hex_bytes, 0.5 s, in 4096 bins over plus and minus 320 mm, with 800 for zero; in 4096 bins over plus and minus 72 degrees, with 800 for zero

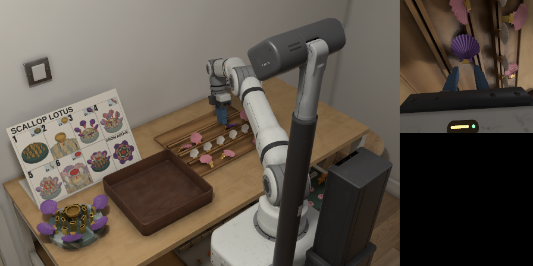R 91 1153 1671, 11 95 -30, 43 -32 -85, 30. Base. Camera 1205, 0 59 81, 100 0 0

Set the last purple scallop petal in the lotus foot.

8018028818047F27FBBF5800800800
